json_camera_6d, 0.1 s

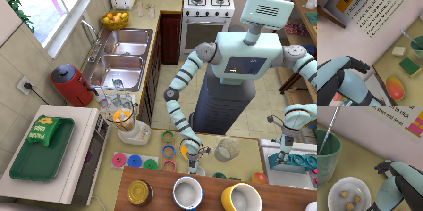R 211 379 966, 30 57 76, -34 81 -47, 81, tips 13 -26 94, 18 104 94, 3 104 95. L 543 212 784, 5 52 85, 12 -85 51, 81, tips 13 10 103, 18 -89 104, 3 -90 105. Base. Camera 2026, -5 -52 -85
{"right": {"position": [0.211, 0.379, 0.966], "rotation": [0.892, 0.115, -0.438, -0.337, 0.814, -0.473], "gripper": 0.081, "thumb": [0.013, -0.026, 0.094], "index": [0.018, 0.104, 0.094], "middle": [0.003, 0.104, 0.095]}, "left": {"position": [0.543, 0.212, 0.784], "rotation": [-0.991, -0.083, 0.104, 0.124, -0.850, 0.511], "gripper": 0.081, "thumb": [0.013, 0.010, 0.103], "index": [0.018, -0.089, 0.104], "middle": [0.003, -0.090, 0.105]}, "base": [0.000, 0.000, 0.000]}

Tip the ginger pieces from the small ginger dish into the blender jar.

{"right": {"position": [0.215, 0.386, 0.975], "rotation": [0.892, 0.115, -0.437, -0.337, 0.814, -0.474], "gripper": 0.081, "thumb": [0.013, -0.026, 0.094], "index": [0.018, 0.104, 0.094], "middle": [0.003, 0.105, 0.095]}, "left": {"position": [0.543, 0.212, 0.784], "rotation": [-0.991, -0.083, 0.104, 0.125, -0.850, 0.511], "gripper": 0.081, "thumb": [0.013, 0.010, 0.103], "index": [0.018, -0.089, 0.104], "middle": [0.003, -0.090, 0.105]}, "base": [0.000, 0.000, 0.000]}
